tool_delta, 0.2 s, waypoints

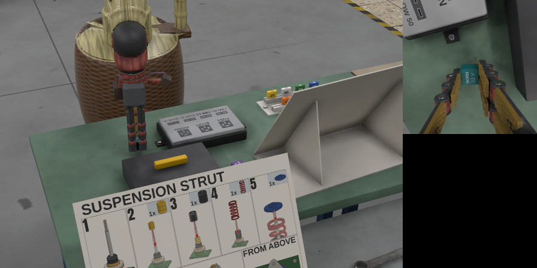R -163 883 1306, 0 100 1, 17 1 -99, 27. Camera 1745, 0 55 83, 100 0 0

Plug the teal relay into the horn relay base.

R500501465496500498473
